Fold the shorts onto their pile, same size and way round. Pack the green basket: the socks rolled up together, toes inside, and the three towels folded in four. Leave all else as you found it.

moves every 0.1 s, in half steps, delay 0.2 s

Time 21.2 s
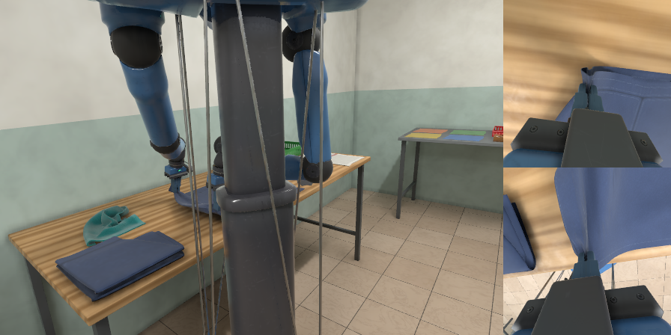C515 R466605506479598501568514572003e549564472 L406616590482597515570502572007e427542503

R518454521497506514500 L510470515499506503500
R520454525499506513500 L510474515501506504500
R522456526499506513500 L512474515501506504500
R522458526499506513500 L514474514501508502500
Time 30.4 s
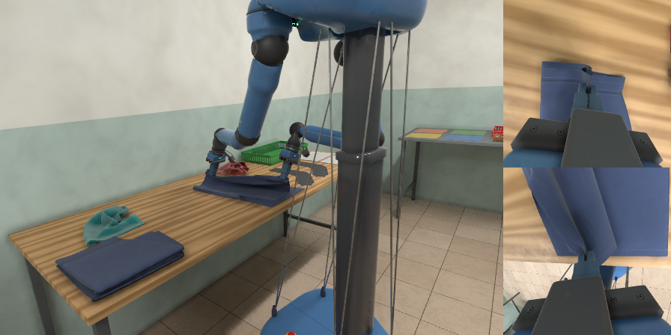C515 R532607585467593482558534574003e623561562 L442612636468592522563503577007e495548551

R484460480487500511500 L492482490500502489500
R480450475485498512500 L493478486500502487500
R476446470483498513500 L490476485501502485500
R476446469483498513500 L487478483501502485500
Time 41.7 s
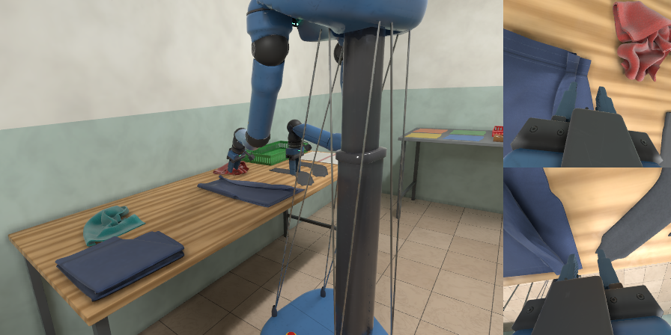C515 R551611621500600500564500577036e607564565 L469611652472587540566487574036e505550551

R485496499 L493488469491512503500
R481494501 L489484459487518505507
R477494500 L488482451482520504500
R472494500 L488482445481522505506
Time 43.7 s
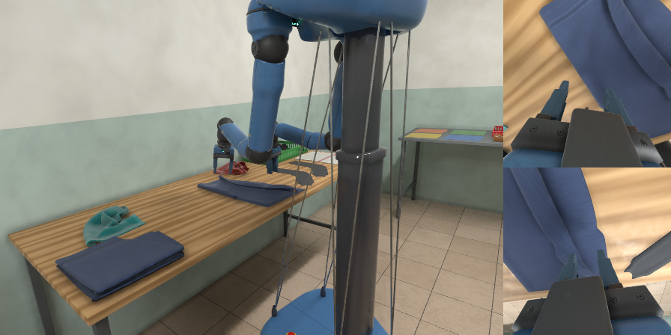C515 R521609620500600500564500577036e589564579 L461601602486598512599514502063e505561527

R466504494 L498502460492526496500
R464506494 L500504460492526496504
R464508494 L500504460492528496500
R464506494 L501506461492528496505
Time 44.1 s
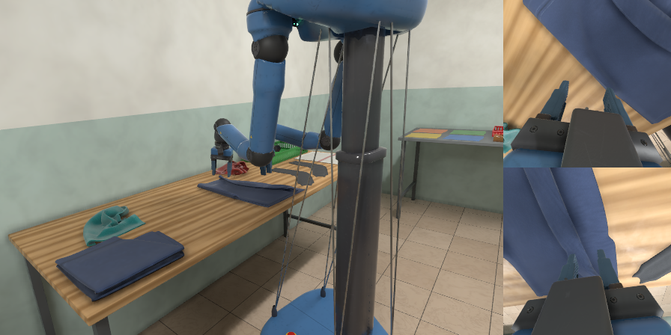C515 R513610619500600500564500577036e584563581 L460602593490599509597512480063e506562522

R464508494 L501506463492528496500
R461508493 L501508463492528496506
R461510493 L503510463494530496500
R463510492 L502510465493528494500
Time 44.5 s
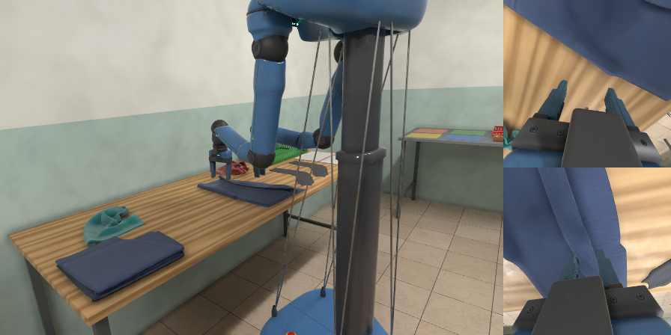C515 R504612617500600500564500577036e576561584 L460604583494600504590507457069e508563517

R466508494 L502508471493524494500
R473506495 L502508476496520495500
R482504496 L503506484497516497500
R489504498 L503504490497510499500
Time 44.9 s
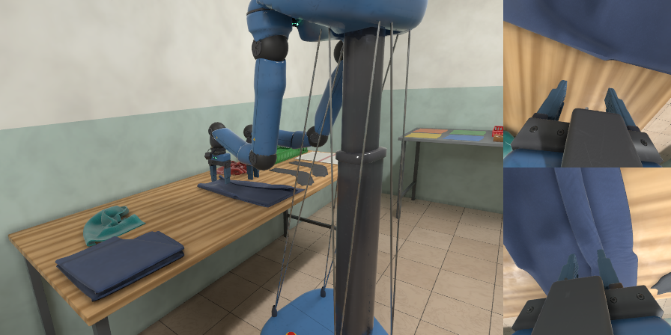C515 R496615616500600500564500577036e570559585 L461606577499600501580501440069e509564514

hold
hold
L500500500
hold
hold
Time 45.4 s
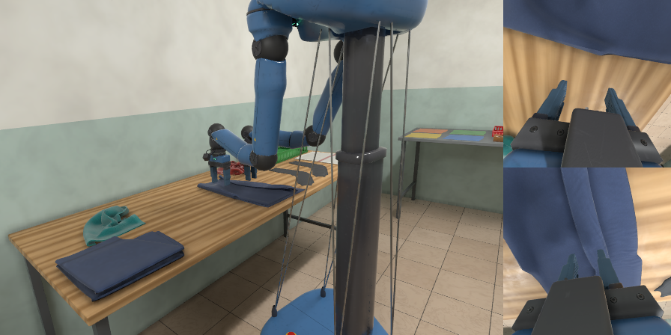C515 R495615616500600500564500577036e569558585 L461606576500600500577500436069e509564514

R501502497
R501506497
R503512497
R505518496
R506522493
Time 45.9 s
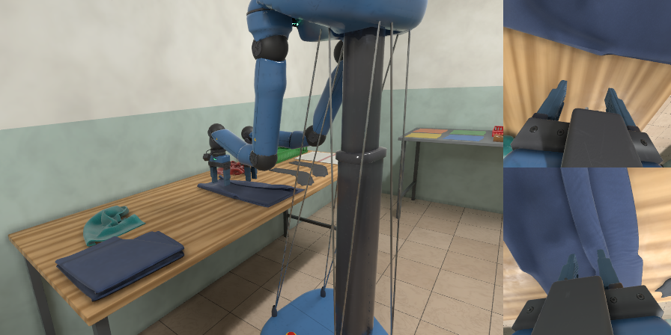C515 R495617615500600500564500577036e569559585 L461606576500600500577500437069e509564514

R506522493
R504522494
R506524493
R506520493
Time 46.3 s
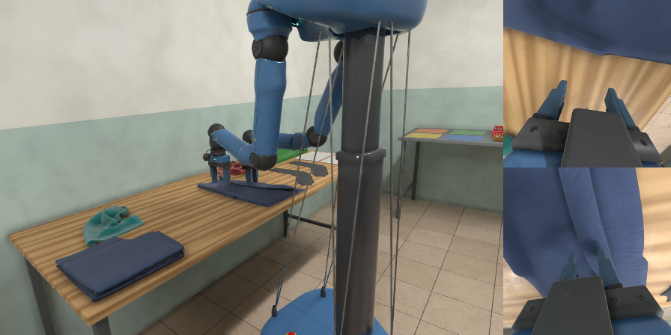C515 R496622614500600500564500577036e570559584 L461606576500600500577500437069e509564514

R505516496
R503512497
R501506497
hold
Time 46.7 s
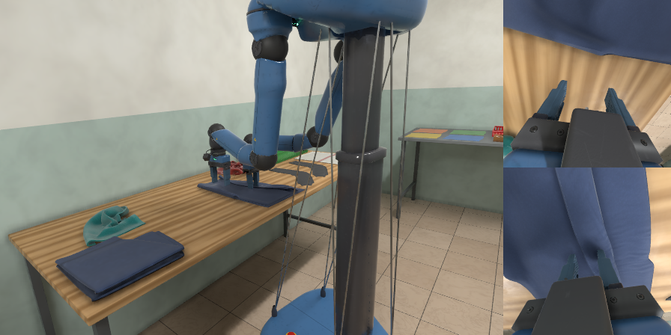C515 R497626613500600500564500577036e571560584 L461606576500600500577500437069e509564514

R500500500
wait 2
R501500502500500500494
R503500503500500500489
hold
R503500503500500500484
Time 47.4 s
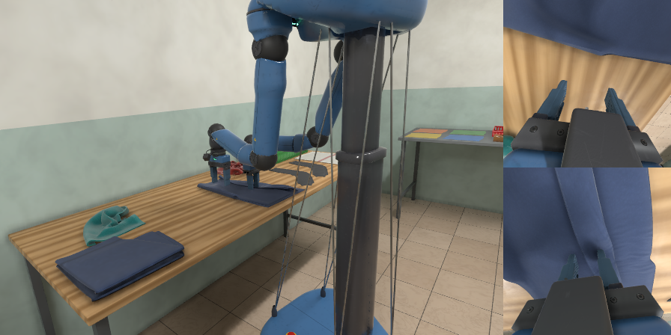C515 R497626613500600500564500577036e572560584 L461606576500600500577500437069e509564514

R503498503
R503498503500500500493
R503500503
R503500503500500500496
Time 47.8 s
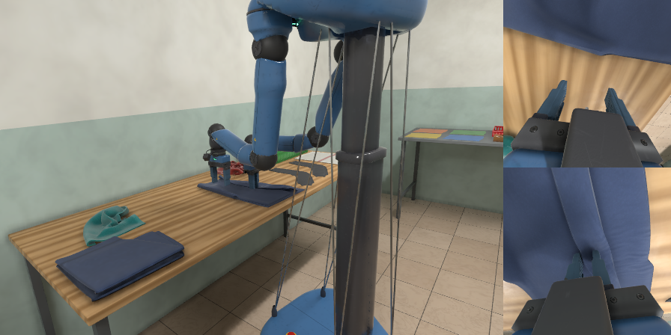C515 R498626614500600500564500577020e572560584 L461606576500600500577500437069e509564514

R503500503
R503500503500500500497
R503500503
R503500503
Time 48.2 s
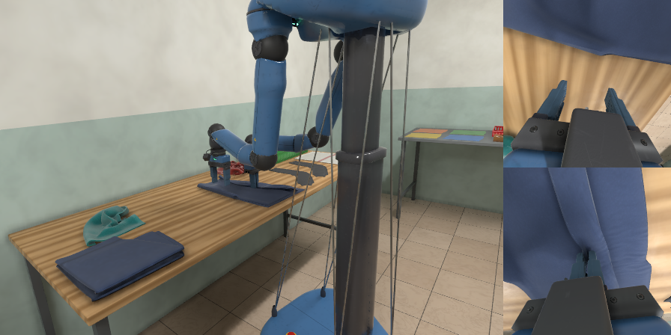C515 R499626615500600500564500577003e572560584 L461606576500600500577500437069e509564514

R503500503
R503500503
hold
hold
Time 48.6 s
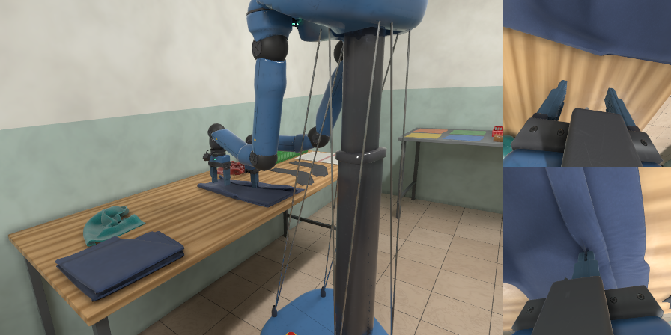C515 R499626615500600500564500577003e573560584 L461606576500600500577500437069e509564514

hold
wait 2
R500492500498500501500
R501484502496500501500
R503476503493500505500
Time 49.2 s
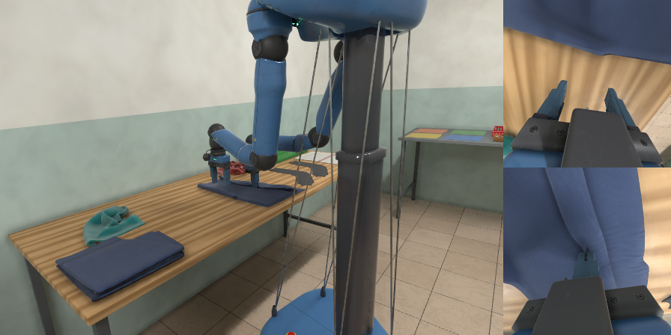C515 R499625616500600500564500577003e573560584 L461606576500600500577500437069e509564514

R504468505490500508500
R507464506489500511500
R508462510485500512500
R512462515482500515500
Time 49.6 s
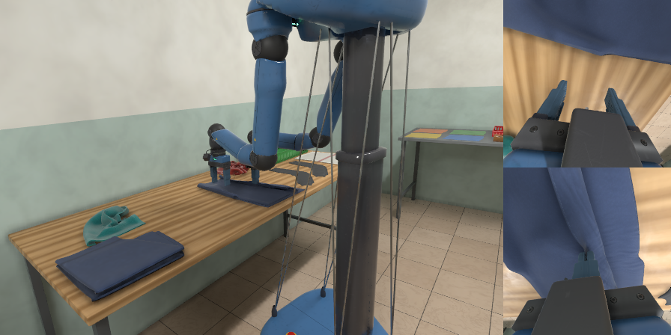C515 R500619617494600493563509577003e575561585 L461606576500600500577500437069e509564514

R515464518480500516500
R518472521480500516500
R519480523479500518500
R519494523477500519500
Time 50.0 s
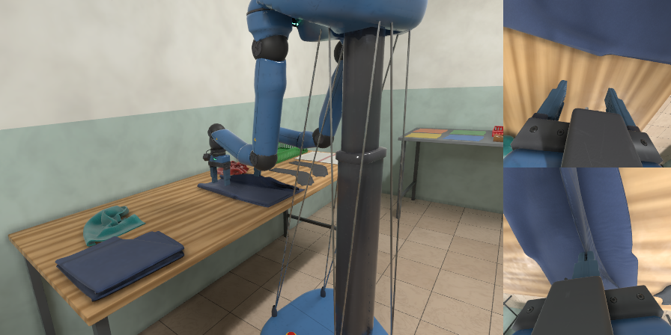C515 R503611620482596479561527574003e579561587 L461606576500600500577500437069e509564514

R519508523478500517500
R516516520481500513500
R512518515485500512500
R508516510490500508500
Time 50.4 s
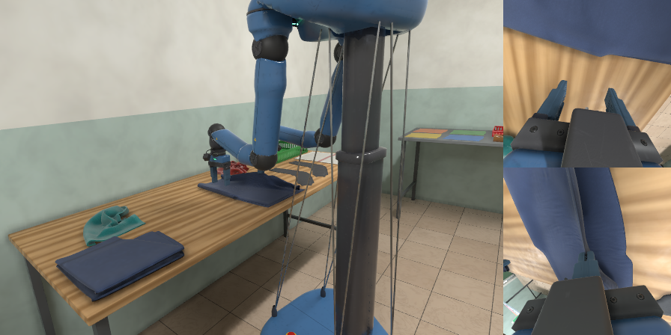C515 R507612625470588464556547568003e582561591 L461606576500600500577500437069e509564514

R507512506495500504500
R503506503499500503500
hold
R502500499
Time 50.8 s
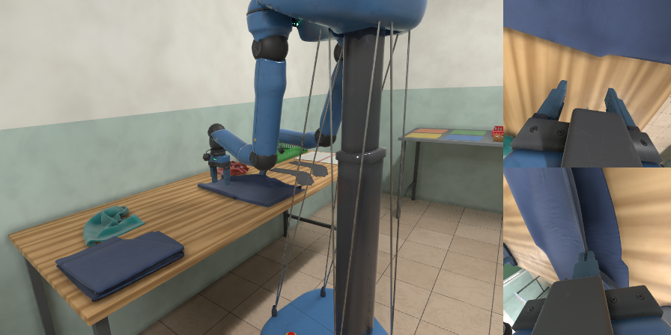C515 R508615627466585459554553566003e582561592 L461606576500600500577500437069e509564514

R502500499500500500500
hold
hold
R501508502498500501500
R504516505497500503500
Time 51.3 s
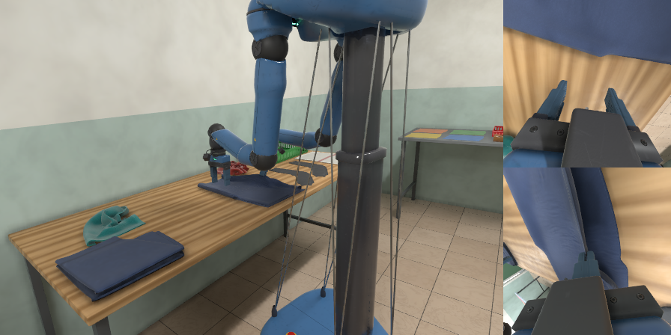C515 R509615627466585459554553566003e582561592 L461606576500600500577500437069e509564514

R507518506497500503500
R507518506497500503500
R505518507497500503500
R505518507496500501500
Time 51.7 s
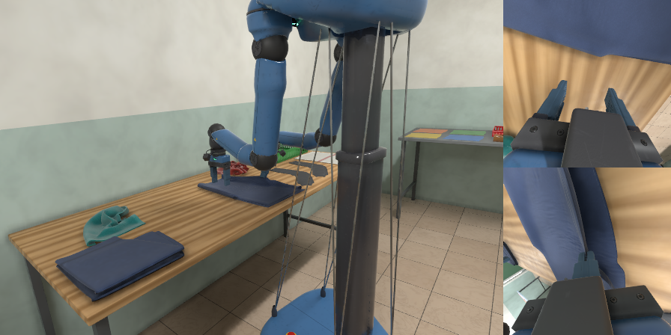C515 R510619628464583457553556564003e582561593 L461606576500600500577500437069e509564514

R506518504496500501500
R506516504497500503500
R503510503
hold
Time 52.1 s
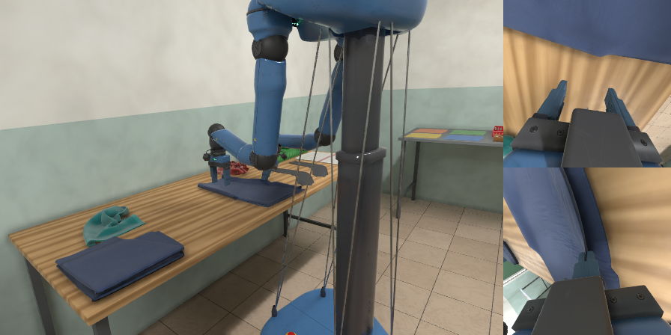C515 R511623629463582455552558563003e582560594 L461606576500600500577500437069e509564514

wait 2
R502500499500500500506
R503498501500500500519
R504496505
R505492507500500500522
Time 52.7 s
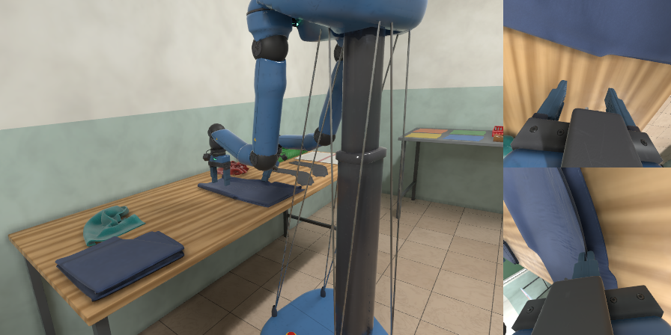C515 R511623630463581455552558563003e582560595 L461606576500600500577500437069e509564514

R509482512
R515470518501500497503
R519462523505500496500
R520460525507500495504
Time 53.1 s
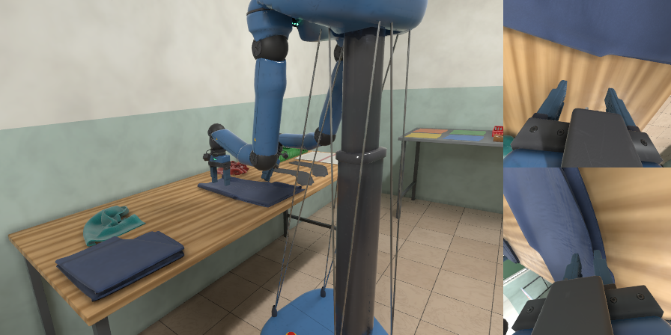C515 R513620633463582455552558563028e583560596 L461606576500600500577500437069e509564514

R515468518506500493500
R510478509507498495504 L500500500500500500503
R503488503507496497500 L502500499
R499496498509492497504 L503500501
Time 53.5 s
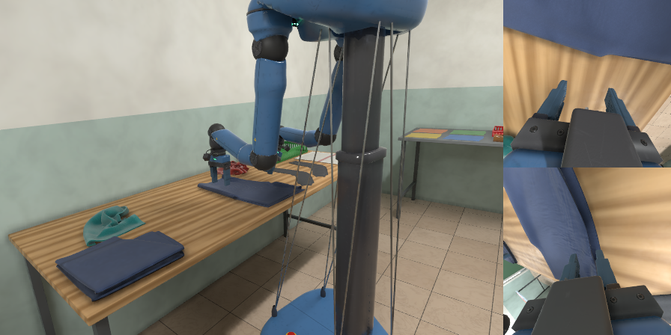C515 R517613637466585460554553566036e583560596 L461606576500600500577500437069e509564514

R499498496512486498500 L505502502
R500498494515482499504 L506502504500502500500
R500496494515478499500 L508502504
R498498494517474500503 L508504504
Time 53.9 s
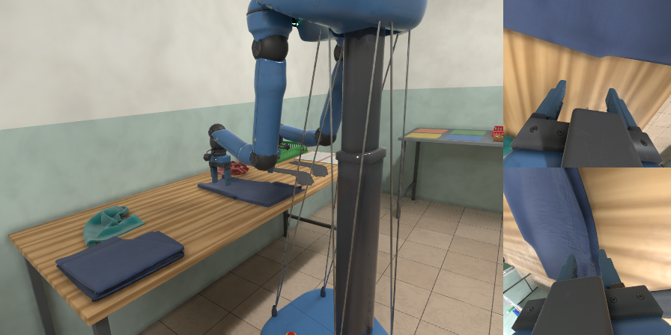C515 R516612636471589465548545575044e583561594 L462607576500600500577500436072e510564514

R498498494517470500500 L508504504
R499498492517468500504 L508504505500502500500
R497498493518468502500 L510504505
R498500490518468502504 L511506507502502499503
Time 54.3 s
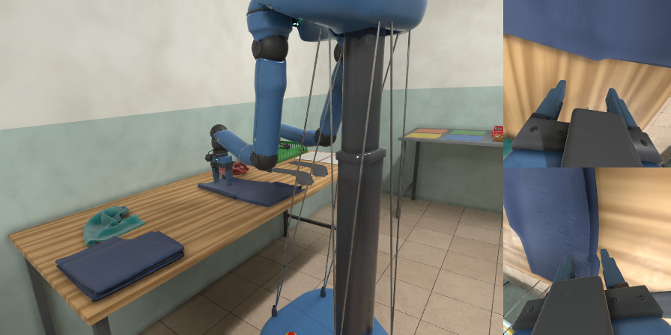C515 R516612635478593470532536588051e582561593 L463608577500600500577500436072e510564514

R498500490518468502500 L511506507
R499498492515468501504 L511506507500502500500
R499498492515470501500 L511504507
R497498493515470501503 L511504507
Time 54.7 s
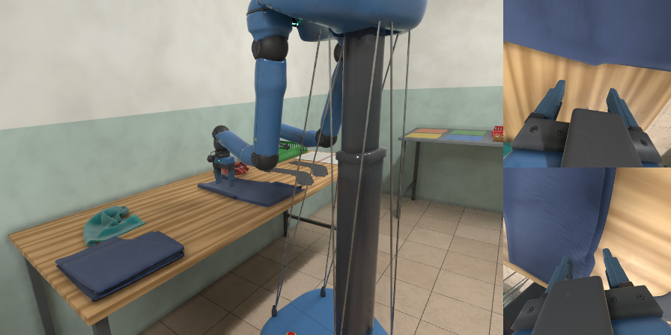C515 R516611633484596479506522597059e583562590 L466609579500600500575500434075e511564513

R497500493513472500500 L511506507500502500500
R497500493510476498500 L509506507
R499502492510476498500 L509506507
R499502492510474498505 L511506507499502498500
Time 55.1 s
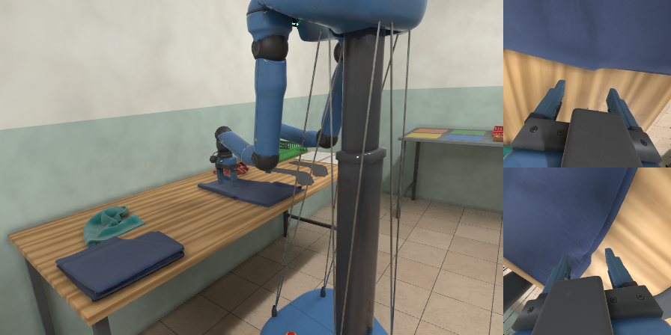C515 R515611631488598486485513598062e583562588 L468610580500600500575500433075e511564513

R497504493509474497500 L512506508
R497506491507474497500 L512506510500502500500
R497506491507474497500 L512508510
R498506490507474497504 L512508508
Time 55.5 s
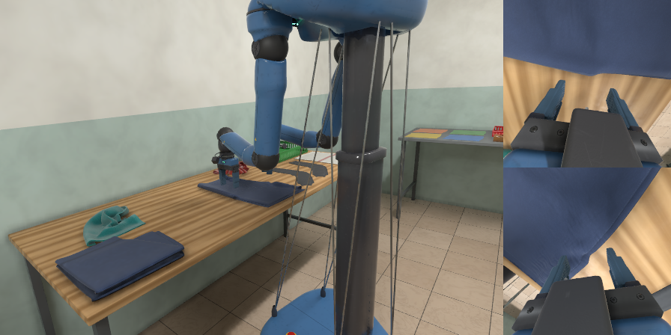C515 R515612629492599491465506594067e582562586 L471612582500600500574500433075e511564514

R499506492507472497500 L512508510500502500500
R497508493507472497500 L513508512
R497510491507472497500 L513508512500502500500
R497510491507472495504 L512510510
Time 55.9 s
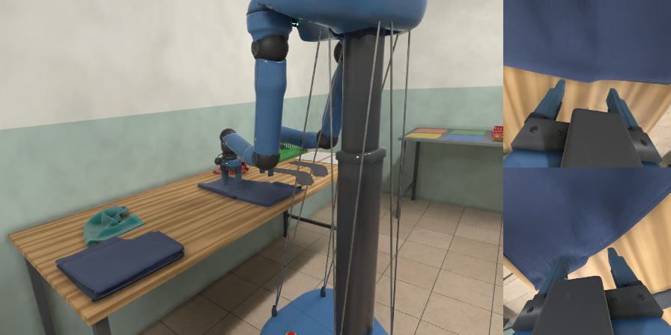C515 R514614627496600495446502584071e582562585 L474614585500600500573500432075e511564515

R499508492507474495500 L512508510502502499500
R498506494505480496500 L510506509
R498504494501486497500 L507504506
R499502496502490499500 L503502503
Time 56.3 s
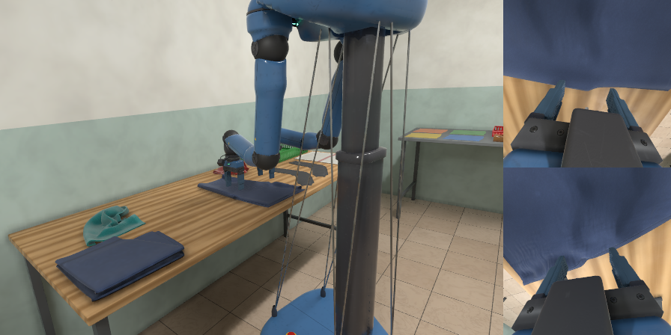C515 R514616625500600500431500573075e582562584 L476616587500600500572500431075e511564515

hold
hold
L502500499
hold
hold
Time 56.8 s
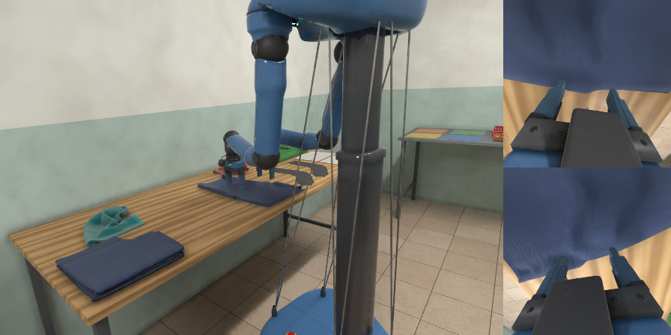C515 R513616625500600500428500569075e582562584 L477616587500600500572500431075e511564515

hold
R500504500 L500504500
R500508500 L500508500
R500514500 L501514502
R499518498 L501518502
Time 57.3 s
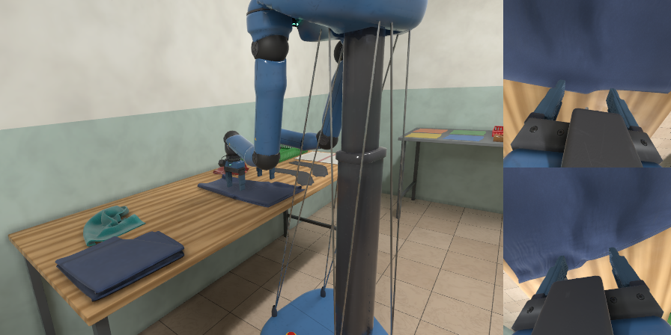C515 R513617625500600500428500569075e582562584 L477617587500600500572500431075e512564515

R499522498 L500522500
R500524500 L500524500
R500526500 L503526501
R499526498 L503524501
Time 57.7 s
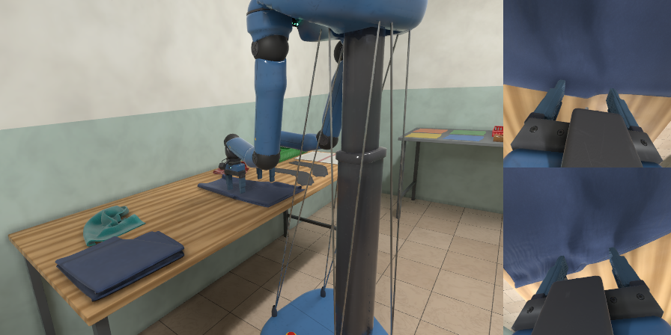C515 R513621625500600500428500570075e582562584 L477621588500600500572500431075e512564515

R499522498 L500522500
R498516501 L500518500
R500512500 L501512502
R500508500 L501506502
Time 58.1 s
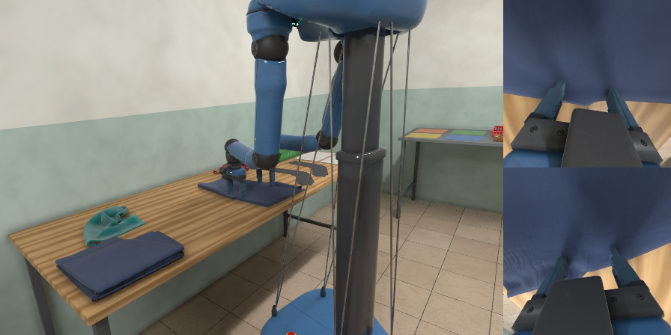C515 R513627625500600500428500570075e582562584 L477627588500600500572500431075e511564516

hold
hold
L500504500
hold
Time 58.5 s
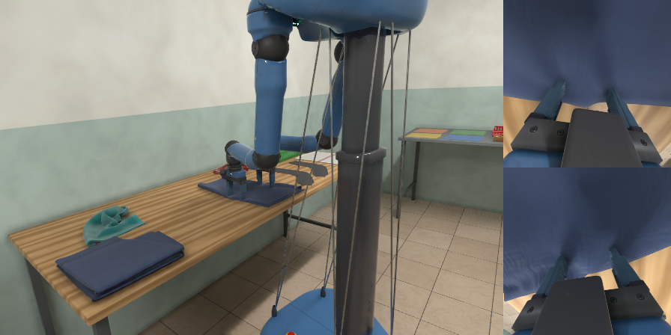C515 R513628625500600501428500570075e581562584 L477628588500600500572500431075e511564516

R500504500500500500490 L502504499500500500490
R500504500500500500490 L502504499500500500490
R500504500500500500490 L500504500498500501490
R500504500500500500497
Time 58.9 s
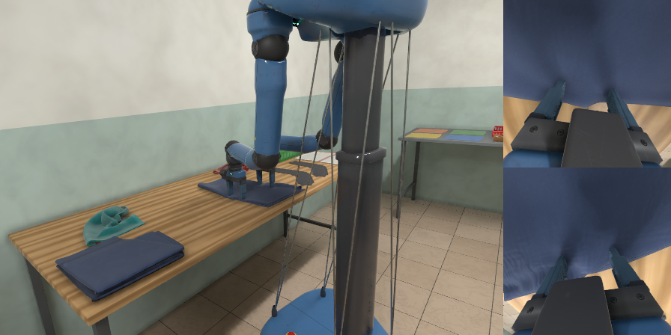C515 R513628625500600500428500570075e581562584 L477628588500600501572501431075e512564516

L502504499499500498500
R500504500 L501504497499500498503
hold
R500504500500500500490 L499504498500500500490
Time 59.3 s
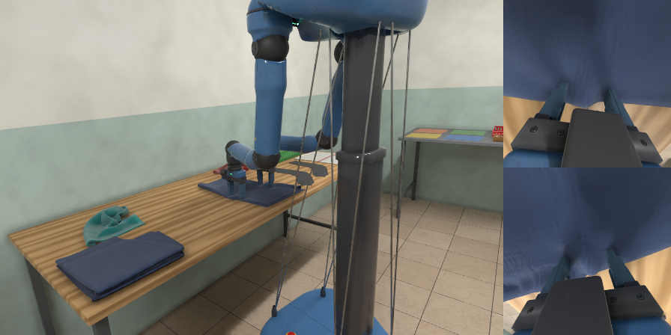C515 R513628625500600500428500569065e581562584 L477628588500600500572500431068e511564516

R500504500500500500490 L500504500500500500490
R500504500500500500490 L499504498500500500490
hold
hold
R500504500499500498503 L500504500497500499503
